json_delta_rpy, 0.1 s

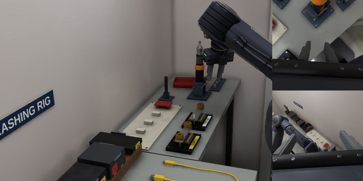R 327 -115 583, 59 69 -41, 77 -64 1, 110. L 388 -38 116, 18 -19 -96, -75 -67 0, 34. Camera 69 1428 619, 38 -86 -35, -92 -39 -5

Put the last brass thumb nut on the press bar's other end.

{"left": {"position": {"x": -1.3, "y": -26.2, "z": -0.6}, "rotation": {"roll": -2.4, "pitch": -2.4, "yaw": 0.3}, "grip": 0.36}}
